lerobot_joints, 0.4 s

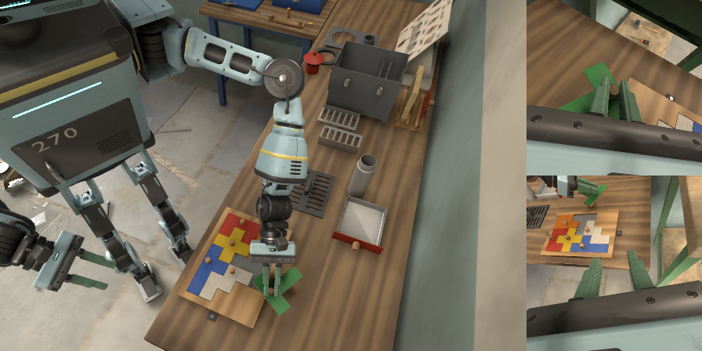R joints 9 10 -10 142 -148 80 -21, 374 -109 215, 57 58 -59, 71 -70 0, 37. L joints 103 38 -133 87 -50 -14 -35, 597 187 98, 63 -52 -58, -64 -77 0, 14. Torso joints 470. Base. Camera 793 11 940, -47 36 -80, 61 80 0
{"right_j1.pos": 8.5, "right_j2.pos": 9.9, "right_j3.pos": -10.0, "right_j4.pos": 142.1, "right_j5.pos": -147.6, "right_j6.pos": 80.2, "right_j7.pos": -20.6, "right_grip.pos": 34, "left_j1.pos": 102.5, "left_j2.pos": 38.3, "left_j3.pos": -133.0, "left_j4.pos": 86.8, "left_j5.pos": -50.1, "left_j6.pos": -14.5, "left_j7.pos": -35.0, "left_grip.pos": 13, "t1.pos": 470.0, "forward.pos": 0.0, "left.pos": 0.0, "turn_left.pos": 0.0}

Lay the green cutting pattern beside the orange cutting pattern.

{"right_j1.pos": 8.4, "right_j2.pos": 9.9, "right_j3.pos": -10.1, "right_j4.pos": 141.9, "right_j5.pos": -147.6, "right_j6.pos": 80.1, "right_j7.pos": -20.7, "right_grip.pos": 34, "left_j1.pos": 106.5, "left_j2.pos": 33.6, "left_j3.pos": -140.7, "left_j4.pos": 93.7, "left_j5.pos": -20.3, "left_j6.pos": -32.2, "left_j7.pos": -48.8, "left_grip.pos": 0, "t1.pos": 470.7, "forward.pos": 0.0, "left.pos": 0.2, "turn_left.pos": 0.0}
